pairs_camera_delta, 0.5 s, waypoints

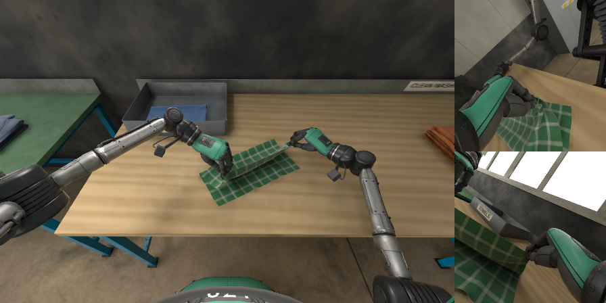R 243 -28 662, -47 12 87, -44 -89 -12, 0, tips 12 48 124, 23 51 126, 1 50 126, -13 47 121, -28 49 110. L -14 67 566, 31 72 62, -87 -5 50, 0, tips 14 -49 123, 22 -52 126, 6 -50 125, -13 -47 122, -27 -49 109. Base. Head 0 45. Camera 569, 0 -67 -74

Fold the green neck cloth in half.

R: position x=+15 y=+42 z=+9 rotation rx=-1.0 ry=+0.2 rz=-0.5 grip=+1 thumb thumb_x=+8 thumb_y=+36 thumb_z=-21 index index_x=-5 index_y=-24 index_z=-12 middle middle_x=+3 middle_y=-12 middle_z=-8 ring ring_x=+0 ring_y=+0 ring_z=+0 little little_x=+0 little_y=+1 little_z=+0 | L: position x=+15 y=+42 z=+9 rotation rx=+0.5 ry=+1.0 rz=+3.6 thumb thumb_x=+6 thumb_y=-33 thumb_z=-20 index index_x=-4 index_y=+23 index_z=-11 middle middle_x=-1 middle_y=+10 middle_z=-5 ring ring_x=+0 ring_y=+0 ring_z=+0 little little_x=-1 little_y=-1 little_z=+1 | base forward=+0 left=+0 turn_left=+0.0
